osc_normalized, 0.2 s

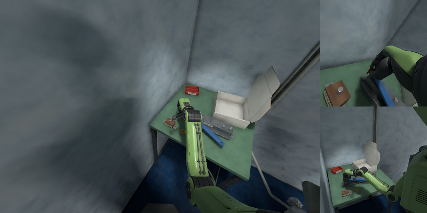R 670 -116 120, 44 7 -89, 90 -1 44, 6, tips 15 35 124, 21 59 126, 4 53 125, -12 51 122. Base. Head 1 45. Camera 131 1 677, 70 1 -71, 2 -100 0

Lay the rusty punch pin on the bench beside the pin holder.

[0.060, 0.211, -0.055, -0.018, 0.163, 0.114, 1.00, 0.000, 0.000, 0.000, 0.000, 0.000, 0.000, 0.000, 0.000, 0.000, 0.000, 0.000, 0.000, 0.000, 0.000, 0.000, 0.000, 0.000]
